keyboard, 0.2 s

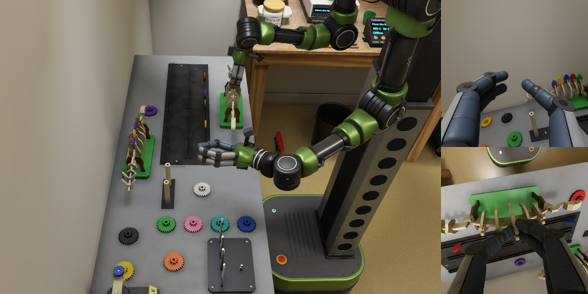R 98 939 1249, -13 98 -16, -2 -16 -99, 0, tips 0 -7 144, 12 9 146, -12 10 146. L -9 817 779, -99 -12 1, -3 34 94, 22, tips 0 20 145, 12 -19 147, -12 -19 147. Base. Camera 1945, 4 72 70, 100 -5 0

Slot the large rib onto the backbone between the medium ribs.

R> f3 L> x1
